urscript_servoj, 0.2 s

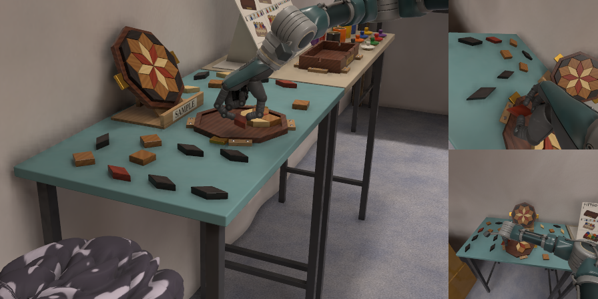R joints 80 25 -91 95 49 -64 61, 593 50 47, -1 2 -100, 95 31 0, 12, tips 18 27 107, 18 64 108, 7 44 63, -10 42 57, -22 41 51. Torso joints 646. Base. Camera 157 1147 479, 36 -85 -39, -92 -40 1
servoj([1.3903, 0.4421, -1.5800, 1.6613, 0.8573, -1.1208, 1.0650])
rq_move(224)
set_thumb([0.018, 0.027, 0.107])
set_index([0.018, 0.064, 0.108])
set_middle([0.007, 0.044, 0.063])
set_ring([-0.010, 0.042, 0.057])
set_little([-0.022, 0.041, 0.051])
set_torso([0.646])
set_base([0.000, 0.000, 0.0000])

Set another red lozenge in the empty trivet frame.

servoj([1.3786, 0.5465, -1.5753, 1.6779, 0.8965, -1.0471, 0.9546])
rq_move(255)
set_thumb([0.017, 0.034, 0.105])
set_index([0.019, 0.056, 0.105])
set_little([-0.021, 0.041, 0.052])
